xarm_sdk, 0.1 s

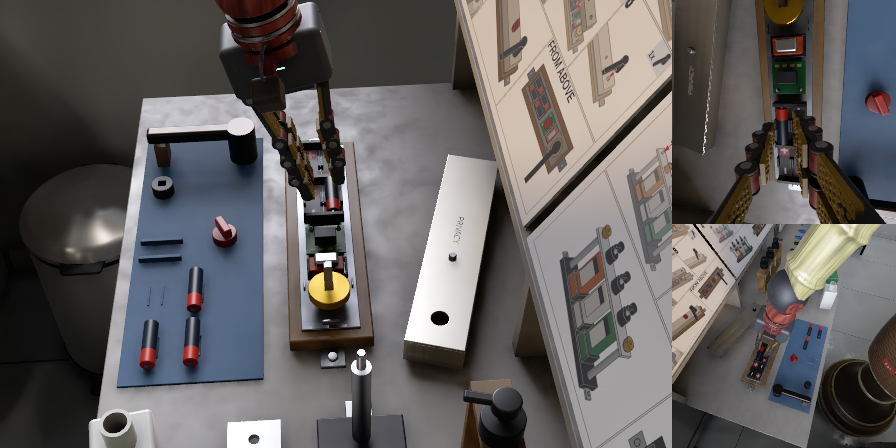R 620 -163 72, 18 -13 -97, -80 56 -22, 20. Camera 219 -725 707, 42 56 -72, 79 -62 -2
arm.set_servo_cartesian([619.9, -163.2, 72.0, -167.1, 0.0, -124.8])
arm.set_gripper_position(129)

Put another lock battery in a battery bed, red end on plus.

arm.set_servo_cartesian([570.9, -165.1, 71.6, -168.3, -0.1, -124.8])
